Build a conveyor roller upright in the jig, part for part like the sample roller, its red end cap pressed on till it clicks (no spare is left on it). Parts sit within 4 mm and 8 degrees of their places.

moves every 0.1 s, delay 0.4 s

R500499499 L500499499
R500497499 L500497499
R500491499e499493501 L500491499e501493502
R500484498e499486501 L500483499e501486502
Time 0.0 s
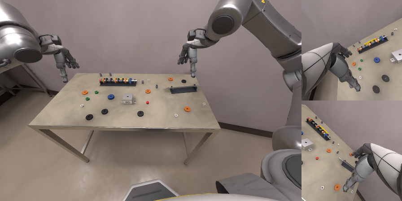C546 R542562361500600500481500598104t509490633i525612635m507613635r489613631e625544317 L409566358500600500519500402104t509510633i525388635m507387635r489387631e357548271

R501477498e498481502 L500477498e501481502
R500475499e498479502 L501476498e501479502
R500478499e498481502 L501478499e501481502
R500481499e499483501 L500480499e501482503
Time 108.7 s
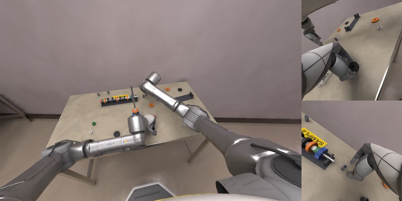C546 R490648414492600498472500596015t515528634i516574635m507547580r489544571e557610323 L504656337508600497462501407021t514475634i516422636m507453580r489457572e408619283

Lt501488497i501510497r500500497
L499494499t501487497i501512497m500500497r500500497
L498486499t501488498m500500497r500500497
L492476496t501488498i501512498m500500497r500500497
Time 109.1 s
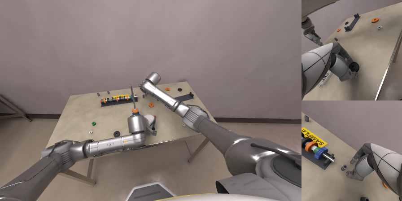C546 R489648414492600497472500596015t515528634i516574635m507547580r489544571e557610323 L503656337509600497462501407021t514476634i517425636m507453578r489457570e407619283

L484470491t501488498m500500497r500499497e483486505
L474470482500501500500t501488498m500500497r500499497
L466473475t501488498m500500497r500499497
L463474472499502501500t501488497m500500497r500499497
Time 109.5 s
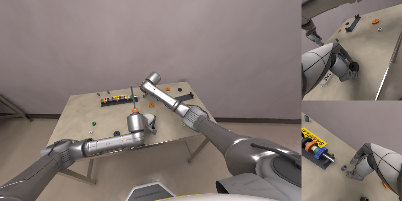C546 R489648414492600497472500596015t515528634i516574635m507547580r489544571e557610323 L503652336508600497462500407020t514475634i516425635m507453574r489457566e407618283

L463473475499502501500t501488497m500499498
L467469489499503500500t501488497m500499498r500499499e465473494
L470463503499503500500t501488498m500499499r500498499e468464503
L473459513499504501500t501488498m500499499
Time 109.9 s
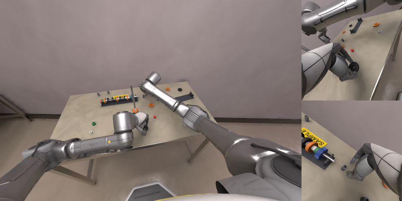C546 R490648414492600497472500596015t515528634i516574635m507547580r489544571e557610323 L490640328509600497461501408020t514475634i516425636m507453570r489455562e396613281

L474457517500504501500t501488498
R501499499 L475456519500504500500t501488497
L475456519500504500500t501488497
L475456519500504500500t501488497
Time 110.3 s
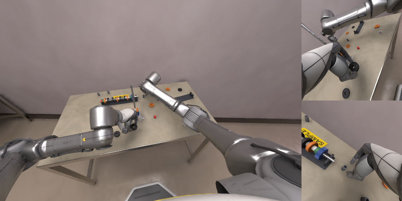C546 R490648414492600497472500596015t515528634i516574635m507547580r489544571e557609323 L476626326508600497457500410020t514475634i516425636m507452568r489454560e381603278

L476457519500503500500t500488498
L480460522500503500500t500488498
L487463526500503500500t500488498
L500470534500503500500t500488497
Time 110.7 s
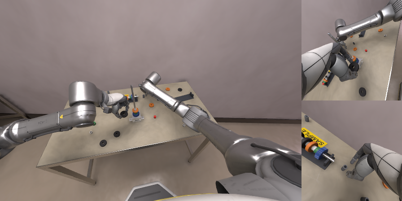C546 R490648414492600497472500596015t515528634i516574635m507547580r489544571e557610323 L465607334508600496452500412020t514475634i516425636m507451568r489453560e371585280

L512476541t500488497
L518480543500501500500t500488497
L519481539501501500500t500488498
L518483524501501500500t500488498
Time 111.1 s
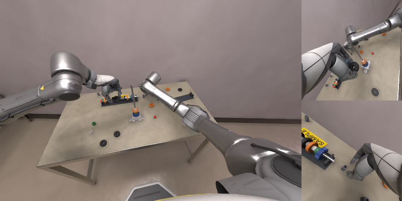C546 R490648414492600498472500596015t515528634i516574635m507547580r489544571e557610323 L458591345508600496447500415021t514475634i516425636m507451568r489453560e367569282

L515485509t500488498
L511489499t500488497
L508493496t500488497
L504496497t500488497
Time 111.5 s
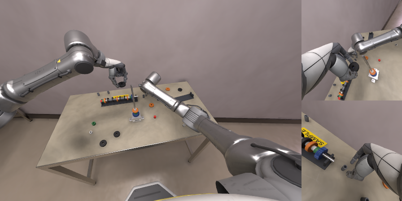C546 R490648414492600497472500596015t515528634i516574635m507547580r489544571e557609322 L464582362508600494445500416021t514475634i516425636m507451568r489453560e377563294

L502498498t500488498
Lt500488498
Lt500488498i502513497
Lt500488497
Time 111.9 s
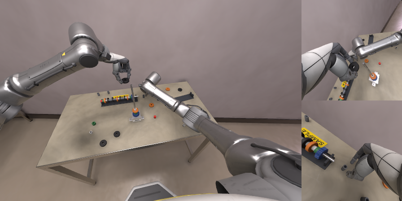C546 R490648414492600498472500596015t515528634i516574635m507547580r489544571e557610323 L469578363508600495445500416020t514475634i516425636m507451568r489453560e381560299

Lt500488497
Lt500488497
L504499497t500488498
L508500494t500488498
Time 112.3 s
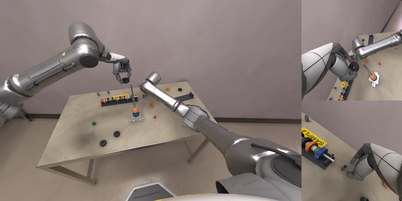C546 R490648414492600497472500596015t515528634i516574635m507547580r489544571e557610323 L469578363508600495445500416021t514475634i516425636m507451568r489453560e381560299

L513500491t500488498
L516500489t500488497
L514499490t500488497
L510500493t500488497
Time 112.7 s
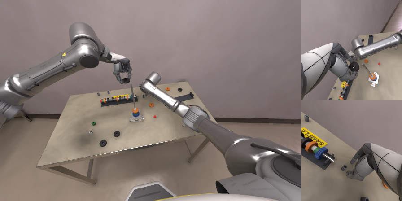C546 R490648414492600497472500596015t515528634i516574635m507547580r489544571e557610323 L469578362508600495445500416021t514475634i516425636m507451568r489453560e382560299

L505501495t500488498
L502503497t500488498
L500505499t500488498
L500508499t500487497
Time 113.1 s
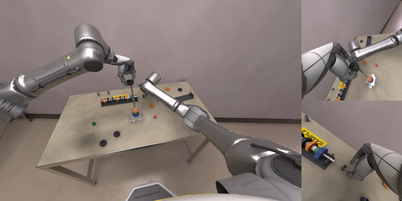C546 R490648414492600497472500596015t515528634i516574635m507547580r489544571e557610323 L475578359508600495445500416021t514475634i516425635m507451568r489453560e384560301

L500513499498500498500t500487497
L500517500496500495500t500488498
L498522501494500490500t500488498
L497526500492500487500t500488498
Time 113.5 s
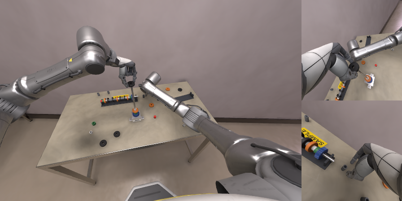C546 R490648414492600497472500596015t515528634i516574635m507547580r489544571e557610323 L476580358508600495445500416021t514475634i516425635m507451568r489453560e384561301

L497528500491500486500t500487497i501512497
L498530501492500486500t500487497
L499535500494500490500t500488497
L499539499497500494500t500488498
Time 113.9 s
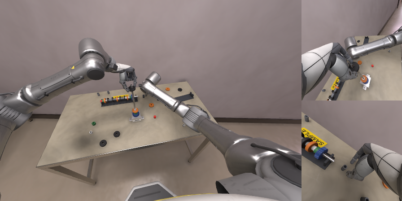C546 R490648414492600497472500596015t515528634i516574635m507547580r489544571e557610323 L476589358518598488445500416021t514475634i516425635m507451568r489453560e383568299

L500543499t500488498
L500545499t500488498
L501541499t500487498
L501535499t500490498i502509498
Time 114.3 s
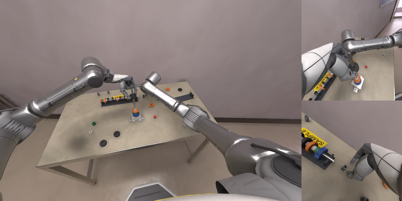C546 R490648414492600498472500596015t515528634i516574635m507547580r489544571e557610323 L476603358534591477445500417021t514475634i516425635m507451568r489453560e381581292

L500523499500499500500t500497500i501503500
L501511499t500501500i500499500
L501504499
Lt500501500
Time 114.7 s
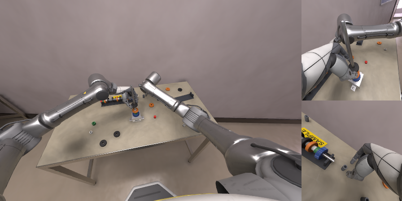C546 R490648414492600498472500596015t515528634i516574635m507547580r489544571e557610323 L476622358536591477445501417021t514475634i516425635m507451568r489453560e382592287

Li500499500
Lt500503500i500497500
Lt499506499i500493500m500501504r500502503
Lt499505500m500502507r500501505
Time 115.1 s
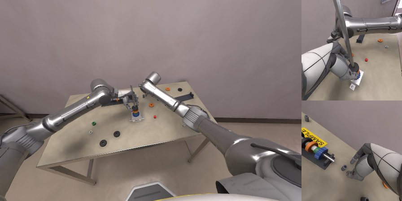C546 R490648414492600497472500596015t515528634i516574635m507547580r489544571e557610323 L476627358536590477445500416023t514477634i516423635m507451568r489453560e383596286

Lt499502500m500502508r500501506
Li500499500m500501508r500501506
R499503498 Lr500501505
R496508498 Lr500502504
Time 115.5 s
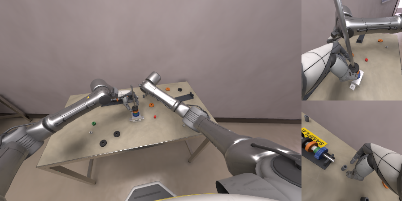C546 R490648414492600497472500596015t515528634i516574635m507547580r489544571e557610323 L476627358536591477445500416029t513481634i516419635m507452570r489454561e383596285

R494514497 Lm500499502r500501503
R493516497
R494514497
R497508498
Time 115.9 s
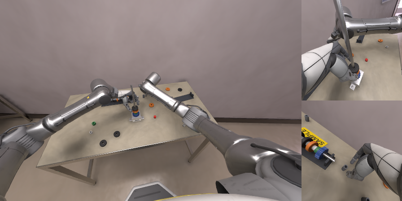C546 R489649414492600497471500596015t515528634i516574635m507547580r489544571e557610323 L476627358536591477445500416031t513482634i516417635m507454579r489455569e383596286

R500503498
hold
R501500499
hold
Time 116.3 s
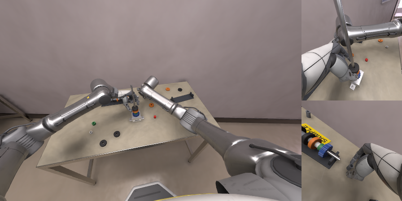C546 R486656413492600497472500596015t515528634i516574635m507547580r489544571e554611321 L476627358536591477445500416031t513482634i516417635m507453580r489456571e383596285

hold
Rt500502500i499499500 L497497501
Rt501504500i500496500 L492494505
L482491511
Rt501504500i500495500 L475491514t500501500i500499500e491484502
Rt500503500i500495500 L474496506500496502500
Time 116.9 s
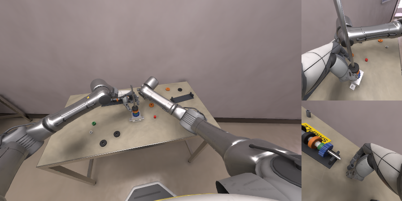C546 R486656413492600498472500596016t515528634i517574635m507547580r489544571e554612321 L476627359536591477445501416031t513482634i516417635m507453580r489456571e383596286

Rt500503500i500495500 L477503494501491505500
Rt501503500i501494500 L481510481501487506500
Rt501503500i501493499 L485516473501485507500
Rt501503500i501493499 L487518470501484508500
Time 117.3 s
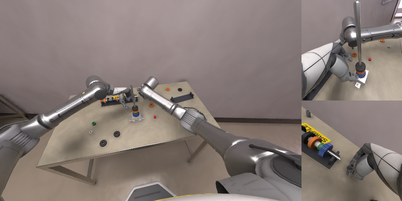C546 R486656413492600498472500596011t516532634i516572636m507547580r489544571e554612321 L468624363536591477445500416031t513482634i516416635m507453580r489456571e380591286

Rt500501500 L487519469501484508500
Rt500505498i501493498m500500499r500500499 L487519469501484508500
R501500498t501511496i502487496m500500497r500500497 L487519470501484508500
R501494499t502517494i503483493m500500496 L488519470501484508500
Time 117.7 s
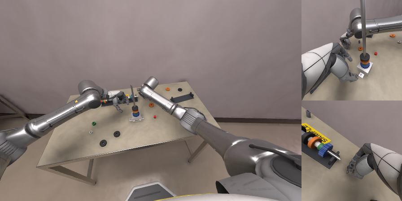C546 R486656413492600498472500596005t516536634i517567636m507547580r489544571e554612321 L459628357532594484461498408032t513483634i516416635m507453580r489456571e374594277

R502485498t501516495i502484494r500500497 L488519470501483508500
R502471494500498500500t501516495i502484494m500500497r500500497 L488518470501483508500
R503461488500495500500t501516495m500500497r500500497 L488518470501484508500
R501455480500491500500t501516495m500500497r500500497 L491515476501487507500
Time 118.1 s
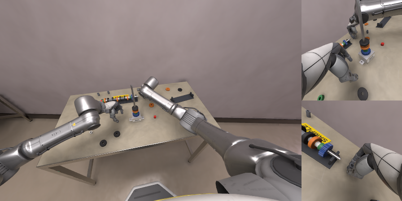C546 R486656413492600498472500596003t516536634i517565635m507547579r489544570e554612321 L453636344524597493486497401032t513483634i516416635m507453580r489456571e371602264

R498454472500487500500t501516495m500500497r500501497 L495511483500491506500
R497453468499486500500t501516495m500500497r500501497 L497506491
R497453468499486500500t501516495m500500497r500501497e515487508 L500502497500499502500
R497453468499485500500t501516495m500500497
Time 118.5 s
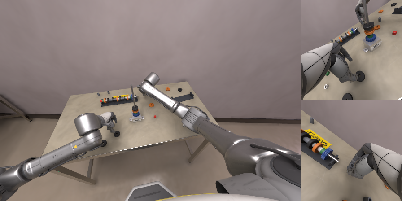C546 R487645411492600498468500595003t516537634i517564635m507547575r489544566e557610322 L446644332514599500511499401032t513483634i516416635m507453580r489456571e373612253

R497453467499485500500t501516495m500500497r500501498 L501500499
R497453467499486500500t501516495m500501497
R496452467499486500500t501516495r500502499
R497452467498485500500t501516495
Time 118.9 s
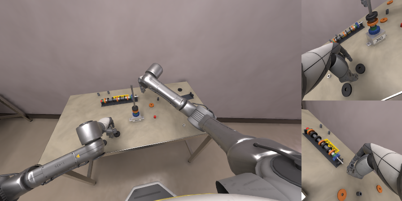C546 R486628400492600497453499588003t516537634i517564635m507548572r489545563e565608324 L444647328509600502519500402032t513483634i516416635m507453580r489456571e375615250

R497452467498485500500t501516495
R496453468499486500500t501516495
R496455469499487500500t501516494
R495464474499490500500t501516494
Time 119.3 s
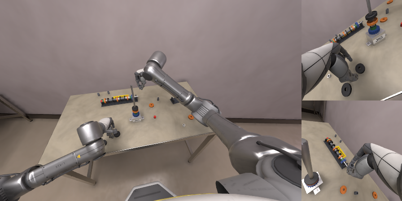C546 R484606384493600496434499575003t516537634i517564635m507548568r489546560e568602328 L444648328508600502519500402032t513483634i516416635m507453580r489456571e375615250

R494473479499494500500t501516494e497480510
R494483486t501516495e502480509
R496490491499499500500t501516495e503486506
R499495495t501516495
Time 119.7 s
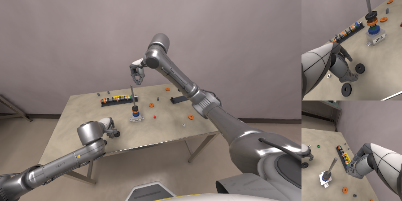C546 R482587370494600494420499560003t516537634i517564635m507549568r489547560e568593333 L444648328508600502519500402032t513483634i516416635m507453580r489456571e375615250

R500497498t501516495
Rt501516495
Rt501516495
Rt501516495
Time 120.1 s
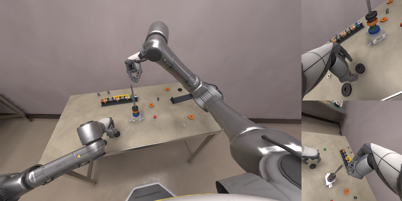C546 R480579364495600493417500555003t516537634i517564635m507549568r489547560e568586336 L444648328508600502519500402032t513483634i516416635m507453580r489456571e375615250

Rt501516494
Rt501516494
Rt501516494
R502499499t501516495i503485495
Rt501516495
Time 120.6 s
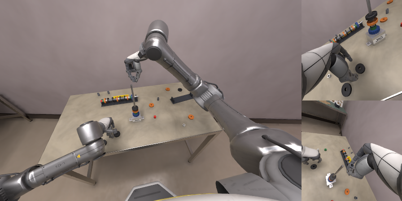C546 R480578364495600493416500555003t516537634i517564635m507549568r489547560e568585336 L444648328508600502519500402032t513483634i516416635m507453580r489456571e375615250

Rt501516495
Rt501516495
Rt501515495
Rt501515495
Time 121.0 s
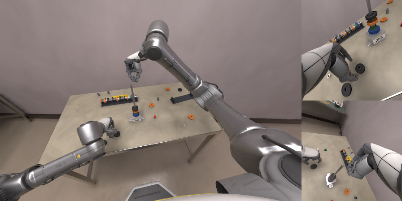C546 R480578364495600493416500555003t516537633i517564635m507549568r489547560e568585336 L444648328508600502519500402032t513483634i516416635m507453580r489456571e375615250

R499499496t501515495
R496500492t501515495
R494500489t501515495
R493500488t501515495
R495501490t501515495
R498503495t501515495
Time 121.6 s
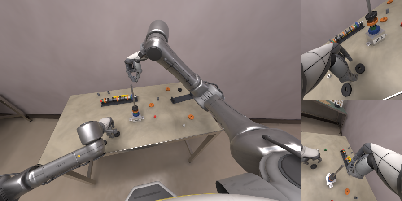C546 R480578364495600493416500555003t516538634i518565635m507549568r489547560e568585336 L444648328508600502519500402032t513483634i516416635m507453580r489456571e375615250

R500505498t501515495
R501507499t501515495
R502512499498500502500t502515495
R502519500494500504500t502515495
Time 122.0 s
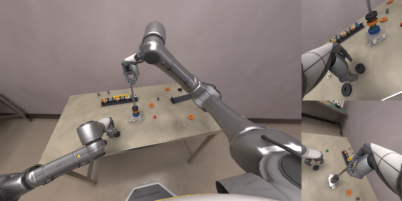C546 R477578359495600493416500555003t516538634i518565635m507549568r489547560e566586336 L444648328508600502519500402032t513483634i516416635m507453580r489456571e375615250

R502525501490500507500t502515495
R503528502486500509500t502515495
R503532502485500510500
R503535502487500509500
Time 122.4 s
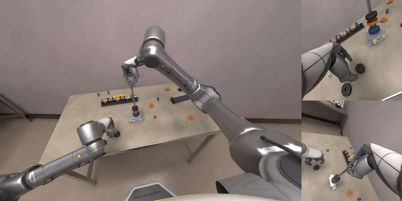C546 R477582359494599492416500555003t516538634i518565635m507549568r489547560e567589335 L444648328508600502519500402032t513483634i516416635m507453580r489456571e375615250

R502540501491500506500
R501546500496501503500
R501547499
R501543499500500501500
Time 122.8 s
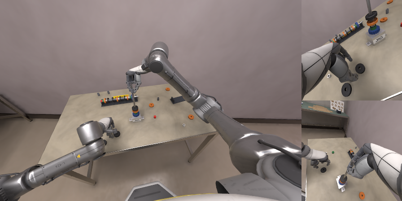C546 R477595359482595473416500555003t516538634i518565635m507549568r489547560e570601328 L444648328508600502519500402032t513483634i516416635m507453580r489456571e375615250

R501533499t501508498i500492498
R501520499t500499500i500499500
R501509499i500501500
hold
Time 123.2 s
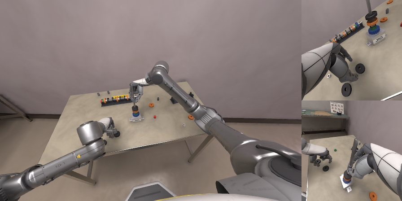C546 R477614359477591465416500555003t516537634i518565635m507549568r489547560e573612320 L444648328508600502519500402032t513483634i516416635m507453580r489456571e375615250

Rt500500499i500501500
Rt500499500
Rt499495500i500505500m500500501
Rt499494500i499505499m500500502r500498505
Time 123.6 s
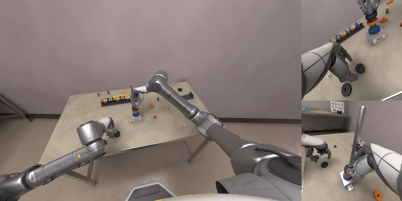C546 R477624359477591465416500555005t516536634i518566636m507549568r489547560e574616315 L444648328508600502519500402032t513483634i516416635m507453580r489456571e375615250

Rt499496500m500499508
Rm500500506r500499506
Ri499500500m500497506r500499506
Rt500500501m500499504 L502503499
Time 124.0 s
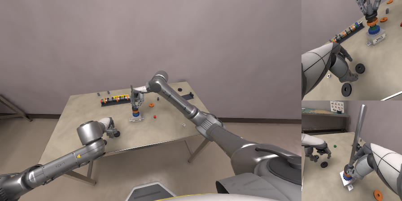C546 R477625359477591465416500555008t516534634i518568636m507549568r489547560e574617315 L444648328508600502519500402032t513483634i516416635m507453580r489456571e375615250

Rm500499504r500498504 L505509500
Rr500499502 L508514500
Rm500500502 L509517500t500499500i500501500
Rm500501502 L506514500t501495500i501504500
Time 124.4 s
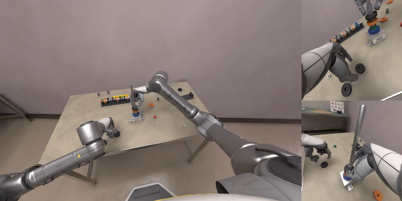C546 R477624359477591465416500555014t515530634i517572635m507548574r489545566e574617315 L444648328508600502519500402032t513483634i516416635m507453580r489456571e375615250

L503508500t501492500i500508500
L501504500t502490500i500510500
Lt502489500i500511500
Lt502489500i501512500
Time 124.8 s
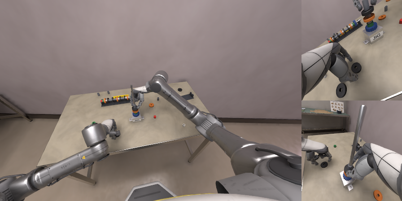C546 R477624359477591465416500555013t515530635i516572635m507546578r489543571e574616315 L447654328508600501519500402032t513483634i516416635m507453580r489456571e378618249

Lt500498499i501505499
Lt500494497i501508497m500500497r500500498
R502498502 Lt501489496i502512496r500500497
R505495506 Lt501489497m500500496
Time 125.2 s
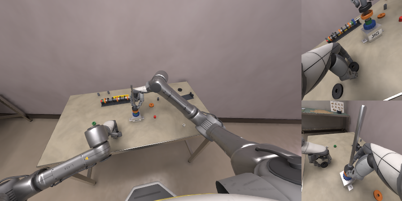C546 R477624359477591465416500555013t515530635i516572635m507547580r489543571e574617316 L448656329508600502519500402022t514475635i516423636m507453580r489456571e379620249

R511492514e500493506 L500495498t501488498m500500497r500500497
R517490523t500499500i500501500 L500488499t501488498m500500497r500500497
R523493520501504499500t500498499 L500476503500502500500t501488498m500500497r500500497e494489513
R530499510501508497500t500498500 L501465506500504500500t501488498m500500497r500499497e491482520
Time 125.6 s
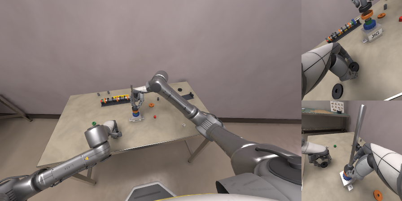C546 R477624360477591465416500555013t515530635i516572635m507547580r489543571e574616316 L447656329508600502519500402020t514475634i516425635m507453578r489456569e379620249

R535505498501512496500 L505457513500508500500t501488498m500500497r500499497
R537510489502516496500 L510454520500513500500t501488498m500500497r500499497
R539513485502517495500 L513452525500515500500t501488498m500500497r500499497
R538513485502517495500 L514452526500516500500t501488498m500500497
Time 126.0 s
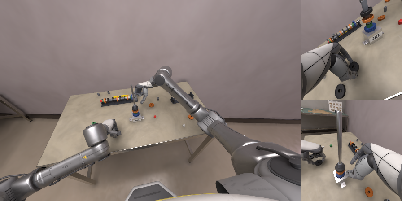C546 R484621368476591466418500557014t515529634i516573635m507547580r489543571e577613318 L447651329508600502518500402020t514475634i517425635m507452574r489456566e377617251

R537514485502517495500 L514453525499516500500
R538514484502517494500 L513453525500515499500t501488497m500499498r500499499e500464535
R538513484501518494500 L513453525500515499500
R538513484501518494500 L513453525500516499500
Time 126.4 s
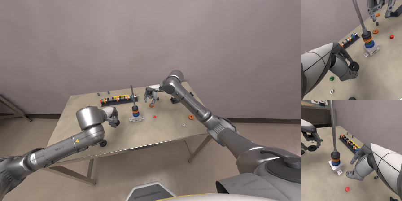C546 R498625366475593472430503571016t515528634i516573635m507547580r489543571e589618308 L450635336508600501504500400020t514475634i517425635m507452571r489455562e375607265

R537514484502517494500 L513453526500516499500
R537514485502517494500e512511467 L513453526501515500500
R537513485502518495500e510511467 L513453525501515500500
R537513484502517495500 L513455523500514499500
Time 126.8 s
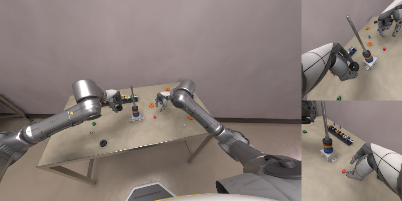C546 R517632359476596483455505589016t515528634i516573635m507547580r489543571e599624294 L456612348508600497478499403020t514474634i517425635m507452568r489454560e375591281

R537514484501517494500 L513462515500511499500
R537514485501518494500 L512472505501506500500
R537514485502518494500 L510483498501503500500
R536514485502518494500 L507490495
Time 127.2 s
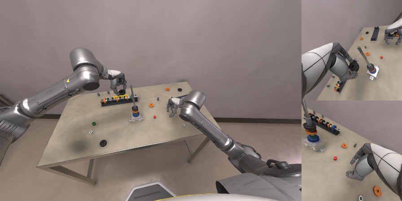C546 R533638354480598491480505598016t515528634i516573635m507547580r489543571e606629279 L462592360507600496455499411020t514474634i517425635m507451568r489453560e379576293

R531512487501515495500 L503494496
R523509490501511496500 L501497498
R513505494501507497500
R504502497
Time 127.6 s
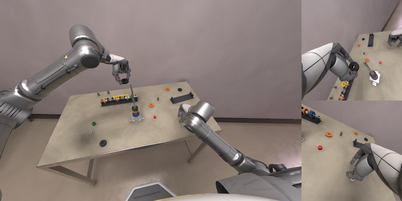C546 R548643348485599498504503600016t515528634i516573635m507547580r489543571e610631264 L467580364507600495445499416020t514474634i517425635m507451568r489453560e384567300

hold
hold
R500499499
hold
